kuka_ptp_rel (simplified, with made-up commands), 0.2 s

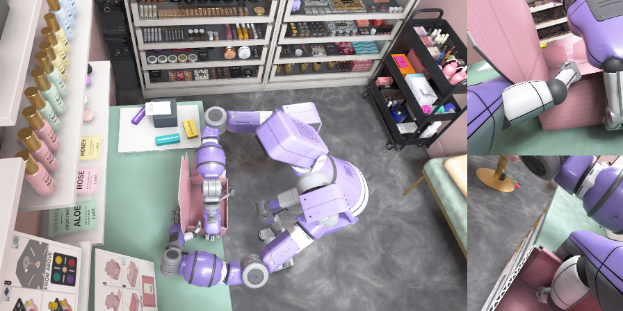R joints 120 19 -95 103 84 -48 1, 445 119 839, 0 0 -100, 12 99 0, 5, tips 15 37 122, 20 57 124, 4 57 124, -12 57 120. L joints 92 27 -45 59 104 -93 -56, 550 103 824, -35 -23 -91, -10 97 -21, 64, tips 88 -69 65, 28 -143 98, 4 -153 102, -17 -142 101. Torso joints 320. Base. Camera 566 588 2180, -17 -51 -84, -98 18 8

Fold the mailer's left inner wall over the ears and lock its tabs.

R: GRIP(0.0)
